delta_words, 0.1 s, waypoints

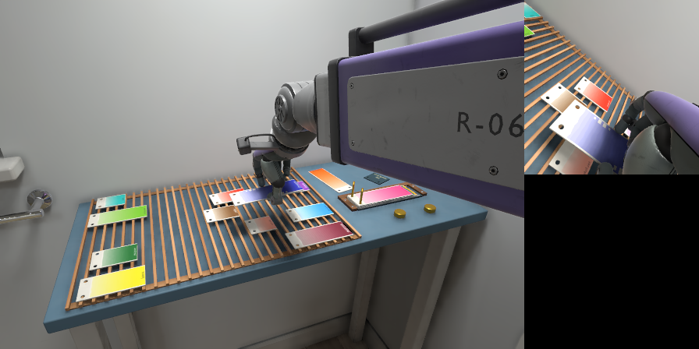R 6 320 543, 0 100 0, -33 0 94, 19, tips 17 21 105, 17 75 105, 7 35 82, -9 30 75, -18 31 67. Base. Camera 396, 0 45 89, 100 1 0

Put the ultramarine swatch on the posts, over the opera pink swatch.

R right 100 down 1 away 38 tipaway 0 close 3t500502499i500500499m500500501r500500499l500501501 B500500500
